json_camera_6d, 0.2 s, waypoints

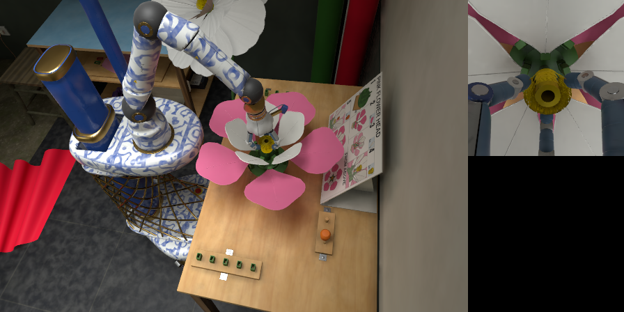R 109 -48 1220, 24 56 79, -13 83 -54, 45, tips 0 -29 146, 29 17 146, -24 15 146. Base. Camera 1933, -11 -56 -82
{"arm": {"position": [0.109, -0.048, 1.220], "rotation": [0.961, -0.032, -0.273, -0.127, 0.830, -0.544], "gripper": 0.045, "thumb": [0.000, -0.029, 0.146], "index": [0.029, 0.017, 0.146], "middle": [-0.024, 0.015, 0.146]}, "base": [0.000, 0.000, 0.000]}

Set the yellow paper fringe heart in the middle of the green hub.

{"arm": {"position": [0.110, -0.044, 1.225], "rotation": [0.962, -0.033, -0.273, -0.126, 0.830, -0.543], "gripper": 0.030, "thumb": [0.000, -0.014, 0.141], "index": [0.010, 0.006, 0.139], "middle": [-0.006, 0.005, 0.137]}, "base": [0.000, 0.000, 0.000]}
